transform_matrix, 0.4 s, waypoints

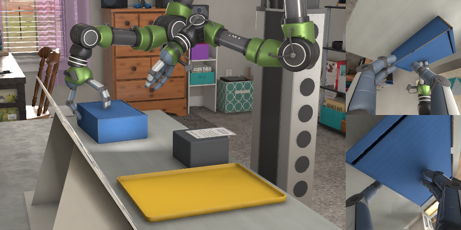R 588 -44 70, -26 35 -90, -79 45 41, 80, tips 0 -49 145, 12 50 146, -12 47 147. L 395 -13 146, 48 -27 -84, 71 68 19, 31, tips 0 24 146, 12 -23 147, -12 -23 147. Base. Camera 1028 1551 454, -40 -88 -24, -91 41 1
right matrix: -0.548 -0.794 -0.264 0.588 -0.822 0.452 0.346 -0.044 -0.155 0.407 -0.900 0.070; gripper: 0.080; thumb: 0.000 -0.049 0.145; index: 0.012 0.050 0.146; middle: -0.012 0.047 0.147
left matrix: -0.516 0.712 0.477 0.395 0.684 0.677 -0.272 -0.013 -0.516 0.186 -0.836 0.146; gripper: 0.031; thumb: 0.000 0.024 0.146; index: 0.012 -0.023 0.147; middle: -0.012 -0.023 0.147
base: 0.000 0.000 0.000

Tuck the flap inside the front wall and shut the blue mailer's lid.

right matrix: -0.537 -0.786 -0.307 0.589 -0.830 0.425 0.361 -0.044 -0.153 0.449 -0.880 0.072; gripper: 0.093; thumb: 0.000 -0.056 0.145; index: 0.012 0.054 0.147; middle: -0.012 0.055 0.147
left matrix: -0.791 0.342 0.507 0.384 0.056 0.866 -0.497 0.033 -0.609 -0.365 -0.704 0.163; thumb: 0.000 0.024 0.145
